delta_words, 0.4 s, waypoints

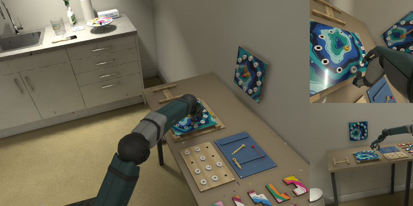R 139 810 872, 0 100 0, 55 0 83, 20, tips 16 22 106, 17 71 108, 7 44 69. Base. Camera 872, -5 61 79, 100 9 0

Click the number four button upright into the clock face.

R left 27 up 7 near 156 cw 7 close 1t500501500i500499500m500500505 B500500500
